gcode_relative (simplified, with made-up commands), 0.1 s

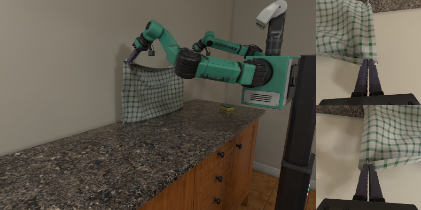R 675 -254 383, 76 0 -64, 0 100 0, 3. L 675 294 383, 77 0 -64, 0 100 0, 3. Camera -171 1014 405, 65 -72 -24, -75 -67 0

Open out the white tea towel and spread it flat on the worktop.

T1 G91 G1 X-17.6 Y0.0 Z-16.1 A0.0 B3.0 C0.0 S5.4
T2 G91 G1 X-17.6 Y-0.2 Z-16.1 A-0.1 B3.2 C0.1 S5.7
